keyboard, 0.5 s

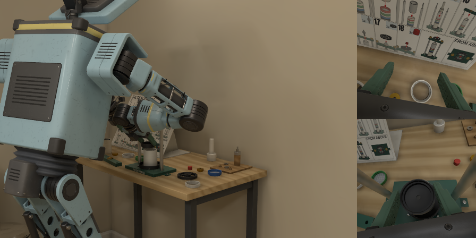R -133 440 2046, 43 66 61, 81 0 -58, 58. L -249 447 2333, 45 79 42, 69 0 -73, 78. Base. Camera 570, 0 16 99, 100 0 0

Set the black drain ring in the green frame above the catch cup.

R> d7 f11 w11 x10
